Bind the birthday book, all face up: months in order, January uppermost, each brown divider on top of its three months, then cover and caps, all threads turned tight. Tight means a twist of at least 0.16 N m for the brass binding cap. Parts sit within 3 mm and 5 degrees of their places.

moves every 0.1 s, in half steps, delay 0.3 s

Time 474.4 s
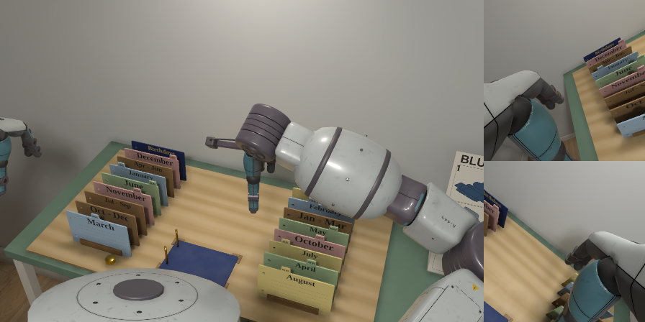C537 R512690476499600500520500598119t521486652i530630654m506630655e607668399 L374688487500600499479499402119t521513652i530370654m506370654e311708398

hold
B500501500
B500505500
B500511500
B500517499
B500522499
B500526499
B500530500
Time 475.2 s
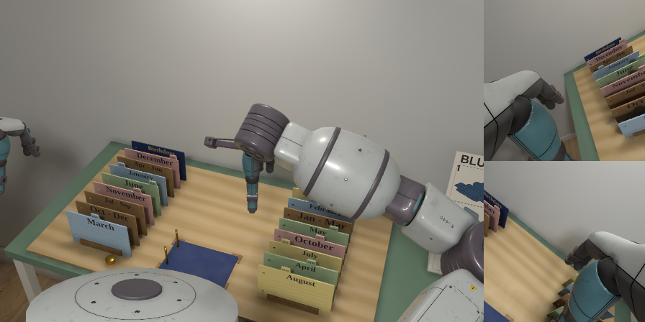C537 R511690476499600500520500598119t521486652i530630654m506630655e605668400 L373687487500600499480499402119t521513652i530370654m506370654e309708398

B501533499
B501535499
B500537499
B500537499
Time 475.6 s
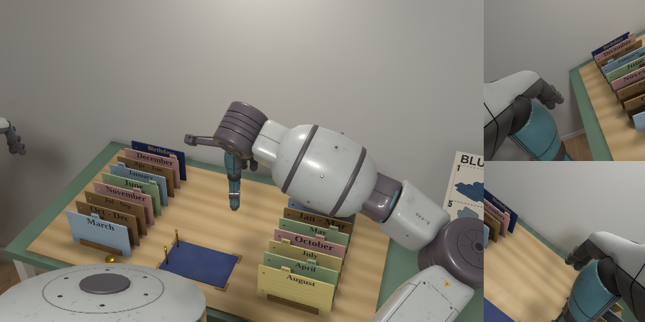C537 R500690478499600500520500598119t521486652i530630654m506630655e595668402 L362688489500600499479499402119t521513652i530370654m506370654e299708401

B500537499
B500536499
B500535499
B501532499
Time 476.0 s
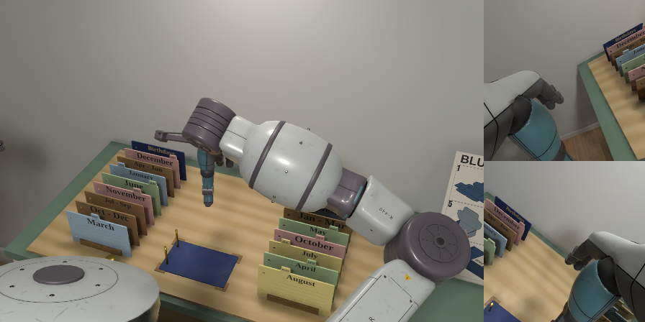C537 R485690482500600500520500598119t521486652i530630654m506630655e580668404 L348688493500600499479499402119t521513652i530370654m506370654e284708405

B501528499
B500524499
B500519499
B500514500
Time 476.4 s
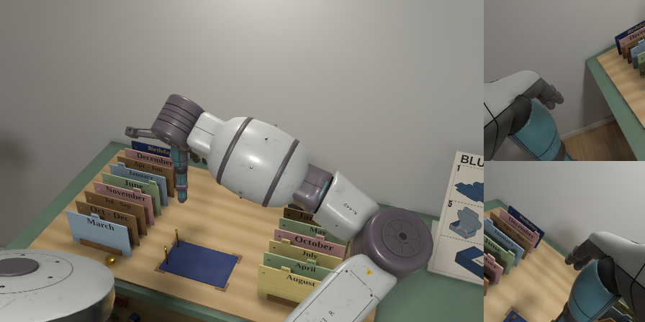C537 R471690484500600500520500598119t521486652i530630654m506630655e566668407 L333688496500600499479499402119t521513652i530370654m506370654e270708408

B500509500
hold
hold
hold
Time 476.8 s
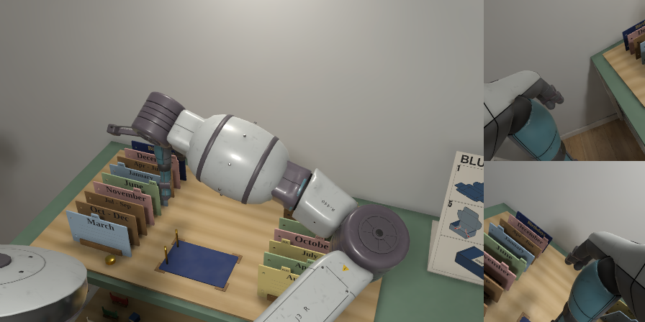C537 R463690486500600500521500598119t521486652i530630654m506630655e557668409 L325688498500600499478499402119t521513652i530370654m506370654e262708411

hold
hold
hold
hold
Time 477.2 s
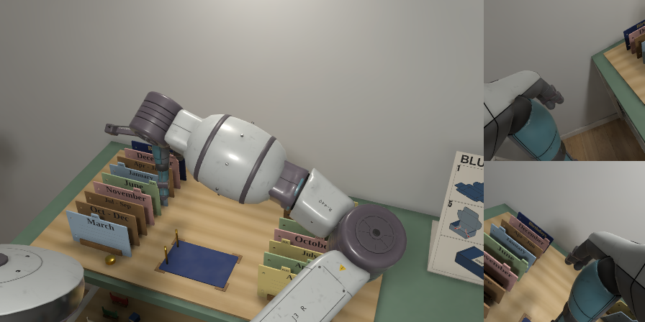C537 R463690486500600500521500598119t521486652i530630654m506630655e557668409 L325688499500600499478499402119t521513652i530370654m506370654e261708411

Ri501500500
Ri502500500m502500500
Ri503500500m503500500
hold
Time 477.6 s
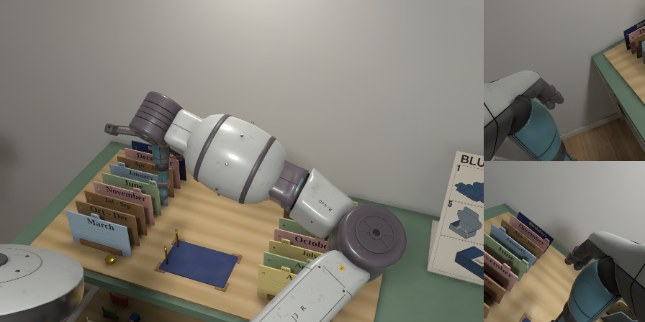C537 R463690486500600500521500598119t521486652i530630654m506630655e557668409 L325688499500600499478499402119t521513652i530370654m506370654e261708411

hold
hold
Ri501500500
hold
R499500507t500503501i500494501m500497500
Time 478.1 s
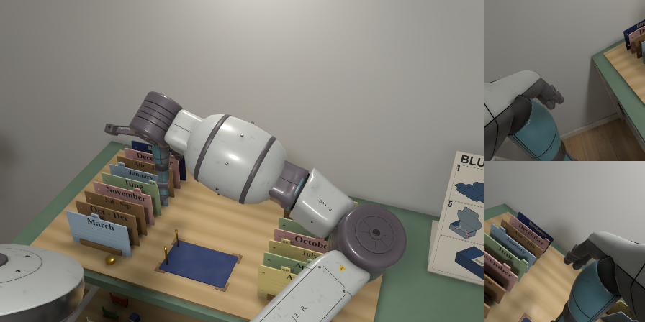C537 R463690486500600500521500598119t521486652i533629654m509630655e557668409 L325688499500600499478499402119t521513652i530370654m506370654e261708411

R495502522502502499500t500506501i500490501m500493500
R491502535t500509501i500488500m500490500
R491502539502504499500t500511501i500489500m500489500
R493502538502504499500t500511500i500490500m500489500
R493504538502504499500t500511500i500490500m500489500
R493504538t500510500i500489500m501489500
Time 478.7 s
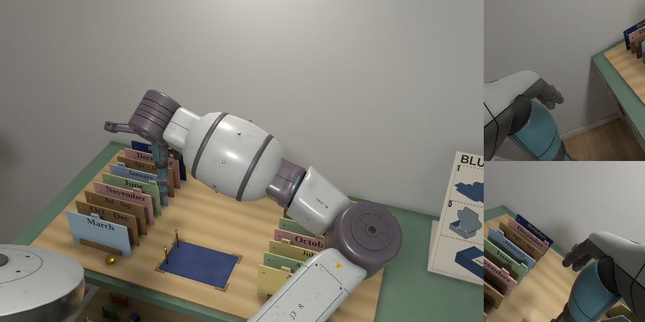C537 R462690490500600501521499598108t522492653i533619655m509624654e555668411 L325688499500600499479499402119t521513652i530370654m506370654e261708411

R490502537504502498500t500510500i500489500m501489500e481496517
R491502539504504500500t500511500i500489500m500489500e481492515
R490500537504504500500t500510500i500489500m500489500
R490502537t500509500i500489500m500489500
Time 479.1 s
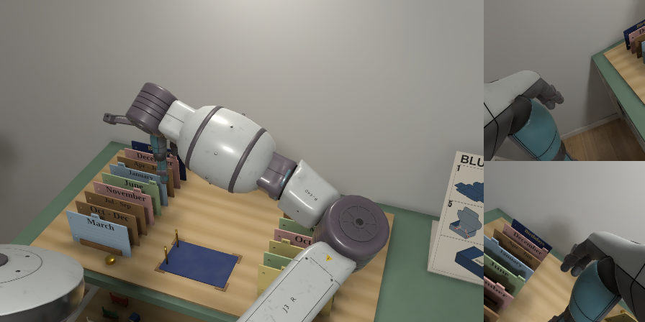C537 R460691499500600501524499597082t522506653i533606655m509610654e550669416 L325688499500600499478499402119t521513652i530370654m506370654e261708411

R491502539502504499500t500509500i500489500m500489500
R493504538502504499500t500509500i500489500m500489500
R492504536504504498500t500510500i500489500m500489500
R493502538t500510500i500490500m500488500
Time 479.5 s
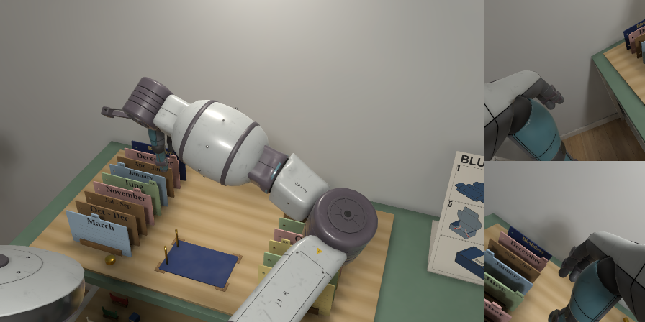C537 R458691507501600503526497597056t522518653i533592655m509596655e546668419 L325688499500600499478499402119t521513652i530370654m506370654e261709411

R490502537502502499500t500511500i500495500m500489500
R491502539502502499500t500511500i500496500m500495500e477496517
R490506537504504500500t500503499i500497499m500498499e480494513
R492508536504504500500t501513496i499491498m499493497
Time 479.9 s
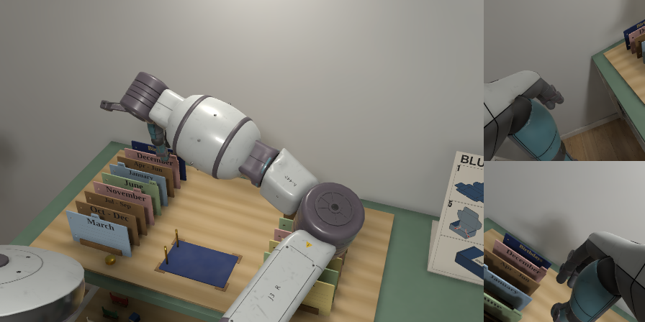C537 R456692515502600504529495596031t522529654i533579655m509582655e541668424 L325688499500600499478499402119t521513652i530370654m506370654e261709411

R494512536t500502500i500499500m500498500
R492512536502502499500t500504500i500499500m500499500
R491516535504504498500t501513496i499495498m500495498
R491518535t499499501i500503501m500502501
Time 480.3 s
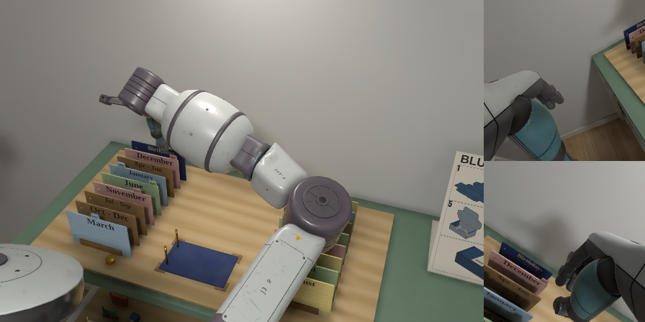C537 R455693523502600506531494595015t522539652i533573654m509575654e536668427 L325688499500600499478499402119t521513652i530370654m506370654e261708411

R492518532502502499500i501504501m500502501
R494520531502502499500t499492503
R493518529504502500500
R495514522503502501500
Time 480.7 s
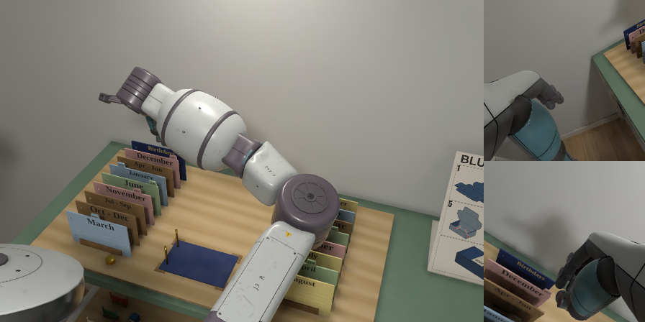C537 R453696531503600507533493594001t522549650i533569653m509571652e531669431 L325688499500600499478499402119t521513652i530370654m506370654e261708411

R499506512502502499500
hold
hold
hold
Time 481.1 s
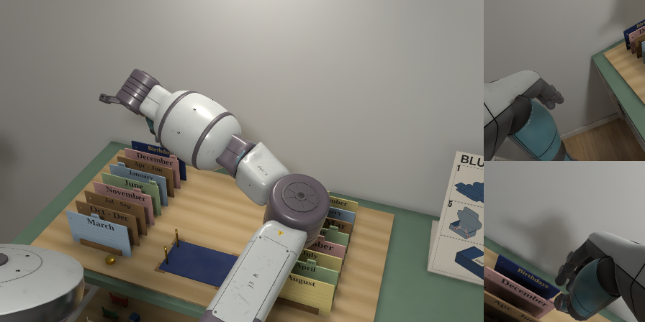C537 R452700537503600508534492594013t521541653i534575655m509575654e528672433 L325688499500600499478499402119t521513652i530370654m506370654e261708411

hold
R498542505e503514501
R496580511e501536506
R496584511e501538506
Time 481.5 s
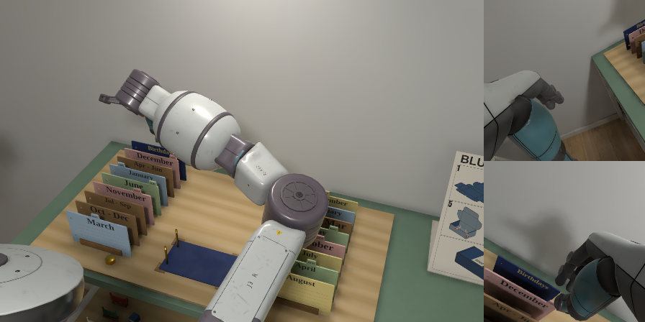C537 R452700537503600509534491593013t521541653i534575655m509575654e528672433 L325688499500600499478499402119t521513652i530370654m506370654e261708411

R498558505
R500538500
R501528497
R502516499
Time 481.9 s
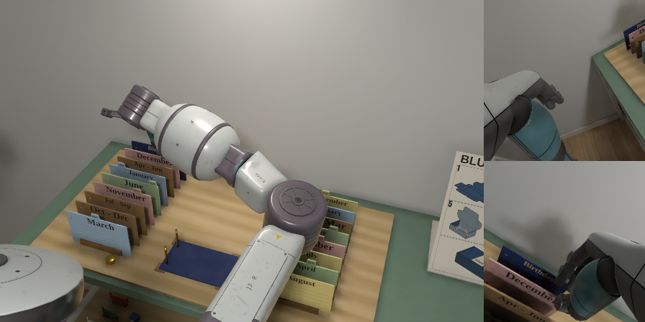C537 R451712539503600508534491593013t521541653i534575655m509575654e528677434 L325688499500600499479499402119t521513652i530370654m506370654e261708411

R500508500
hold
Rt500503500i500498500m500499500
Rt500506500i500495500m500496500
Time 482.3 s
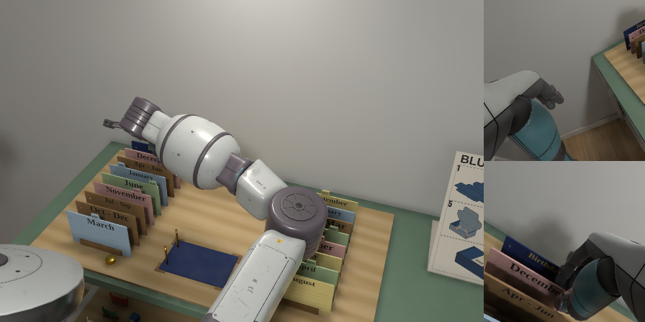C537 R451718538503600509534491593013t521541653i534575655m509575654e529680434 L325688499500600499478500402119t521513652i530370654m506370654e261708411

Ri500495500
Rt500505500i500494500m500495500
Rt500505500i500494500m500495500
Rt500505500i500494500m500495500
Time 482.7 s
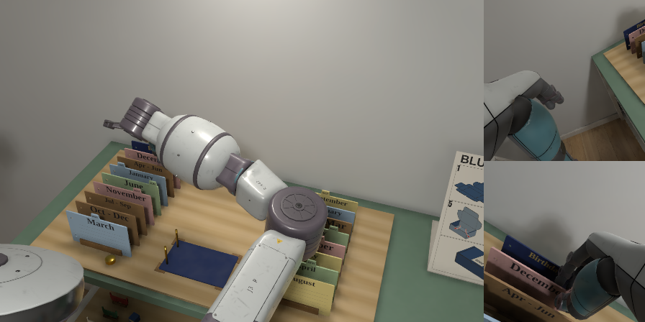C537 R451718538503600509534491593009t521544653i534573655m509574654e529680434 L325688499500600499478499402119t521513652i530370654m506370654e261708411

Rt500500499i499499499m500498500
R500502500t500506498i499497499m500499499
Rt501512496i498495498m500497498
Rt502516494i498493497m499495497
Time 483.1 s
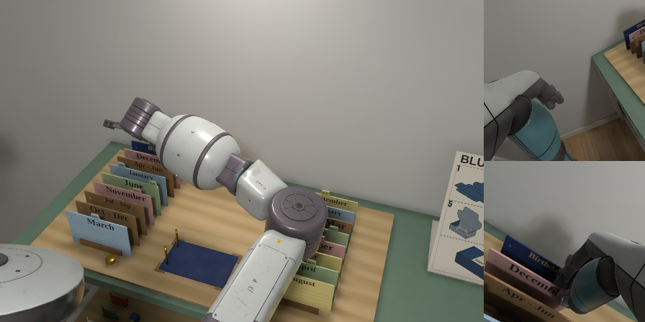C537 R451718539503600509534491593000t521548654i535568655m509568655e529680434 L325688499500600499478499402119t521513652i530370654m506370654e261708411

Rt502515495i498492497
Rm499493497
hold
Rm500494497
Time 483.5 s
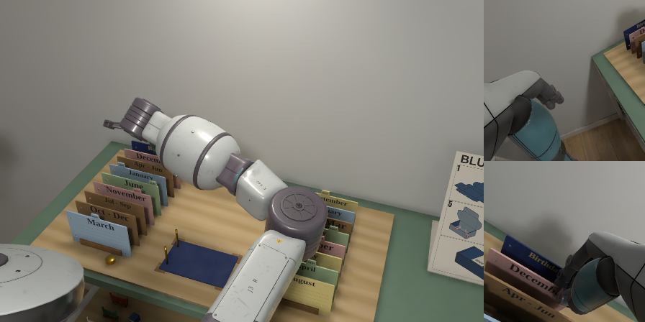C537 R451718539503600509534491593000t521549653i533568655m509568654e529681434 L325688499500600499478499402119t521513652i530370654m506370654e261708411

R500496500
R500474500
R504446498e498466496
R515420494
R526404490
R536402486498500501500
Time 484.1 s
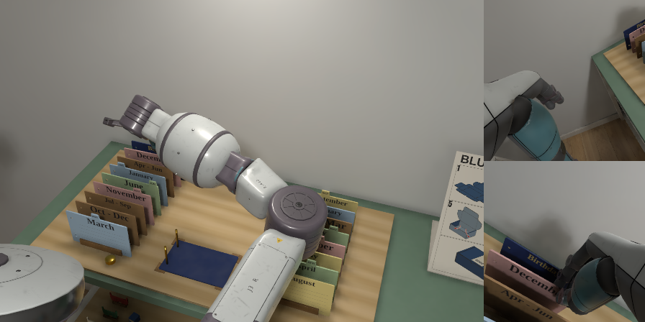C537 R451715539503600508534491593000t521549653i534567655m509568654e529680434 L325688499500600499478499402119t521513652i530370654m506370654e261708411

R541404484496500502500e517454479 Le501500502
R543422470488500503500e519458478
R544442456478502505500e521468478
R539472450471504509500e517484484
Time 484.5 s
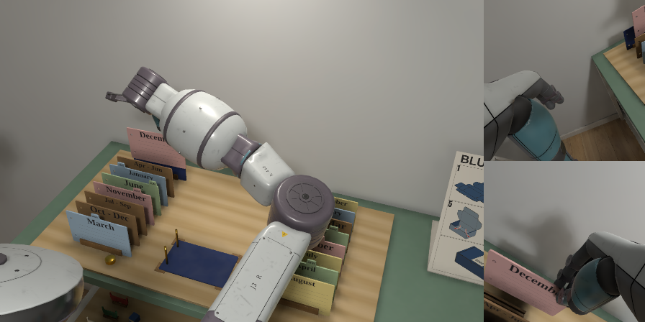C537 R457696536503600508534492594000t521549653i534567655m509568654e530671432 L325688499500600499478499402119t521513652i530370654m506370654e261708410

R533498446465504509500e511494491
R530512445463504510500e512504492
R530510445463504510500e510498493
R529514443460504509500e510488489
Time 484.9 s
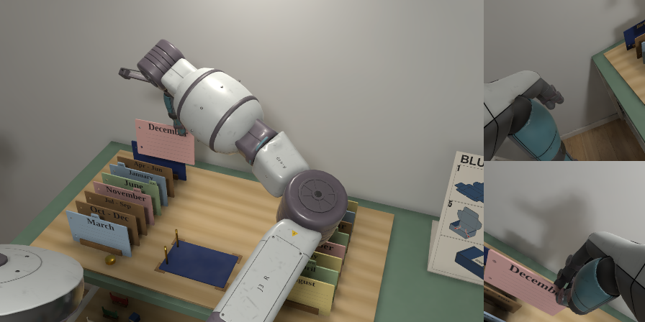C537 R465686526498600492536508593000t521549653i534567655m509568654e534664427 L325688498500600500478500402119t521513652i530370654m506370654e261708411

R528512444460502509500e513466479
R529512443461502511500e516458473
R532512444463504510500e516460473
R532514444463504510500e514464476
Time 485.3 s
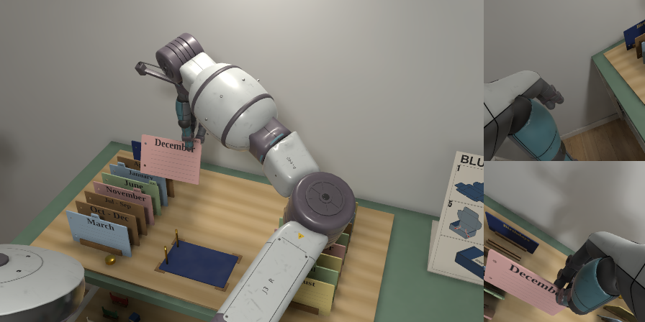C537 R471688513491594466537535586000t521549653i534567655m509568654e537664425 L325688499500600499478499402119t521513652i530370654m506370654e261708411

R530516445461504511500e512478482
R530514445461504511500e513484481
R530516445463504510500e514490483
R529516443463504510500e513490485
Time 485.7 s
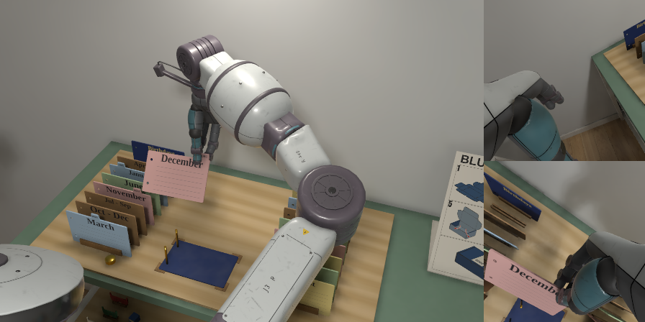C537 R477690500484580443535559573000t521549653i534567655m509568654e541655420 L325688499500600499478499402119t521513652i530370654m506370654e261708411

R530522445462504508500e512496488
R527526453463504510500e508500494
R525536463461504511500e504510500
R523544472461504511500e495502504
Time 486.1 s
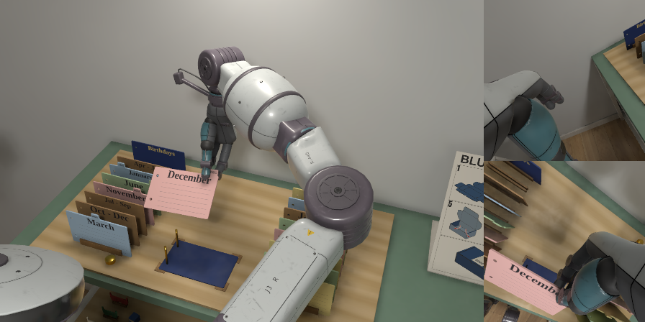C537 R483692487476561424531579553000t521549653i534567655m509568654e544653416 L325688499500600499478499402119t521513652i530370654m506370654e261708411

R522552479462502508500e479484512
R520554480462502508500e468474516
R519554483463504510500e461472520
R518550486467504510500e453470523
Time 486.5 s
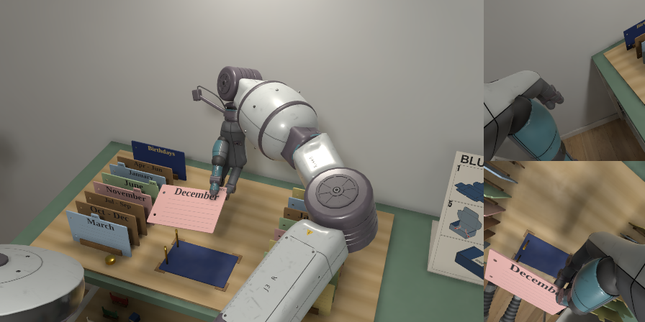C537 R488699479470536412526592529000t521549653i534567655m509568654e545653415 L325688499500600499478499402119t521513652i530370654m506370654e261708411

R516548486471502509500e446472526
R511544491480502504500e465492520
R506540495e491514515
R504528498498500501500
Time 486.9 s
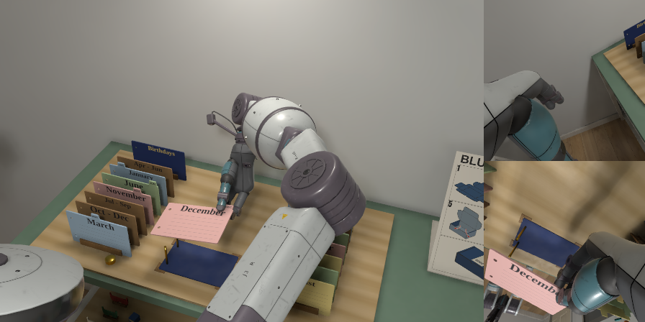C537 R492709475467510406519598503000t521549653i534567655m509568654e537648419 L325688499500600499479499402119t521513652i530370654m506370654e261708411

R502514499
R500504500
hold
hold
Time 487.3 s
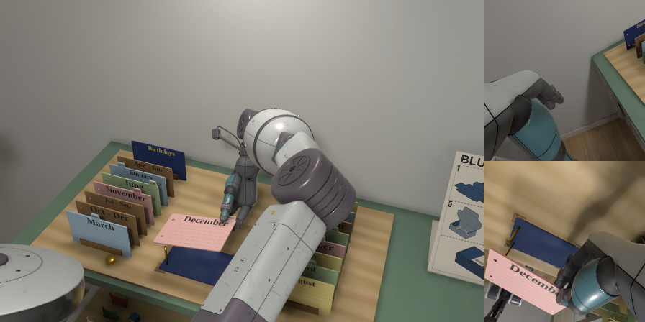C537 R493716474466503406518598496000t521549653i534567655m509568654e533648422 L325688499500600499478499402119t521513652i530370654m506370654e261708411

hold
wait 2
R503518503500500496500e506518504
R507534506501500493500e514536507
R506534504e517536503
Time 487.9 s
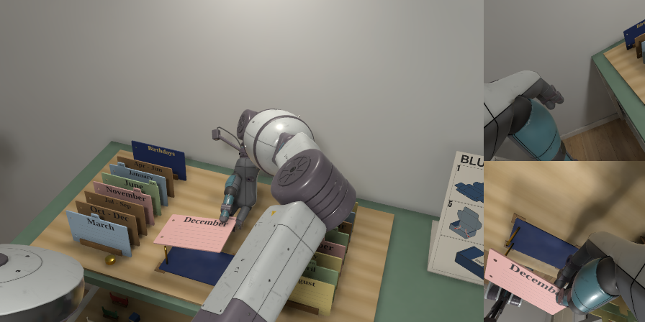C537 R493716474466503406518598497000t521549653i534567655m509568654e534649422 L325688499500600499478499402119t521513652i530370654m506370654e261708411

R503520501499502498500e512526503
R499514498e509518500
R500512500500500500500e506514499
R500512500
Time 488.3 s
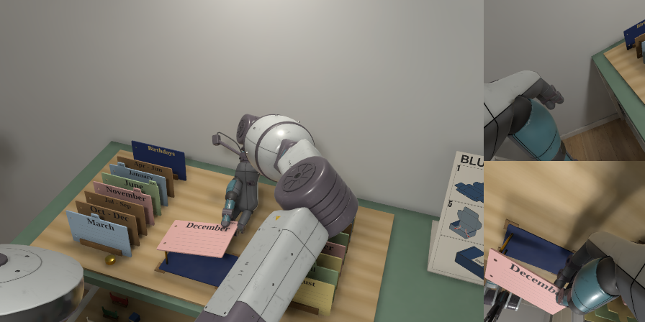C537 R494721475466505406521598497000t521549653i534567655m509568654e536654423 L325688499500600499478499402119t521513652i530370654m506370654e261708410

R500514500
R500510500
R500504500
hold
